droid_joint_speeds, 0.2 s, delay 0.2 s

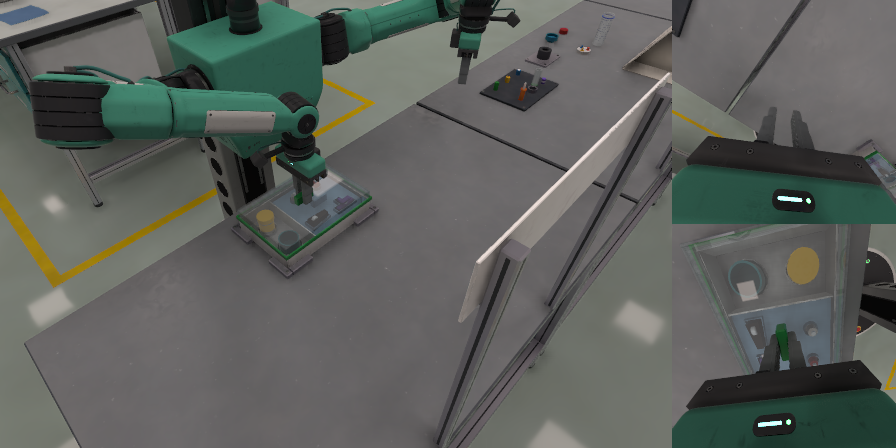R joints 130 37 -120 132 -68 68 -8, 398 -137 80, 0 0 -100, -100 -1 0, 13. L joints 103 73 -75 119 107 -112 -100, 439 382 187, 0 0 -100, 51 -86 0, 22. Torso joints 459. Base. Camera 1002 -592 749, -52 47 -71, 69 72 -3

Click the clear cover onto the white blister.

[-0.02, -0.01, -0.01, 0.00, -0.02, -0.01, 0.01, 0.92, 0.00, 0.00, 0.00, 0.00, 0.00, 0.00, 0.00, 0.80, 0.000, 0.000, 0.000, 0.00]
